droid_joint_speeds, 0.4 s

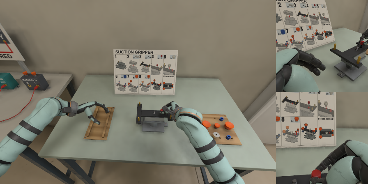R joints 20 16 -23 112 28 -83 101, 508 -94 127, 31 56 -77, 88 -47 1, 4, tips 13 27 104, 13 51 106, 5 37 56. L joints 17 47 -14 103 110 -68 33, 439 188 151, -26 -72 -65, -94 34 0, 55, tips 12 -6 105, 18 -73 106, 3 -73 106. Torso joints 341. Base. Camera 97 6 627, 73 4 -68, 6 -100 0

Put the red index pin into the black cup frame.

[-0.03, 0.01, 0.00, -0.01, -0.01, 0.09, -0.01, 1.00, 0.000, 0.000, 0.000, 0.000, 0.000, 0.000, 0.000, 0.000, 0.000, 0.00, 0.00, 0.00, 0.00, 0.00, 0.00, 0.00, 0.32, 0.000, 0.000, 0.000, 0.000, 0.000, 0.000, 0.000, 0.000, 0.000, 0.000, 0.000, 0.000, 0.000]
